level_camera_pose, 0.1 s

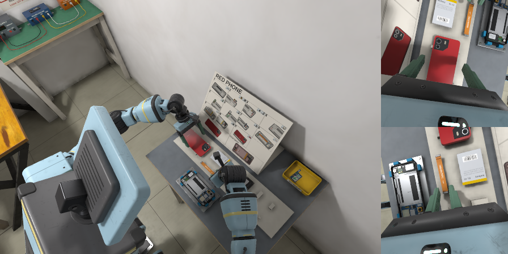R 2 988 396, -31 87 37, 75 -1 66, 22. L -87 970 577, 32 87 -38, -76 0 -65, 92. Base. Camera 1025, -9 83 55, 99 11 0
R501747349469587537575499566022 L478742394532587462424500435092 B500500500

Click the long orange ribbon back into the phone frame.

R501749349
